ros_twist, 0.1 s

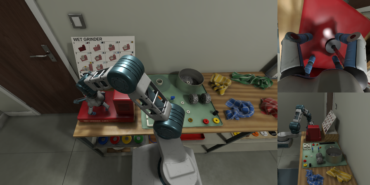R 435 431 94, 16 6 -99, 91 -39 12, 97, tips 0 -58 157, 58 0 157, 0 58 157, -57 0 157. Base. Camera 15 163 774, 62 0 -79, -1 -100 0

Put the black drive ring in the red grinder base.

twist: {linear: {x: 0.000, y: 0.000, z: 0.000}, angular: {x: 0.00, y: 0.00, z: 0.00}}
gripper: {position: 0.105}
thumb: {thumb_x: 0.000, thumb_y: 0.000, thumb_z: 0.000}
index: {index_x: 0.000, index_y: 0.000, index_z: 0.000}
middle: {middle_x: 0.000, middle_y: 0.000, middle_z: 0.000}
ring: {ring_x: 0.000, ring_y: 0.000, ring_z: 0.000}
cmd_vel: {linear: {x: 0.000, y: 0.000}, angular: {z: 0.00}}
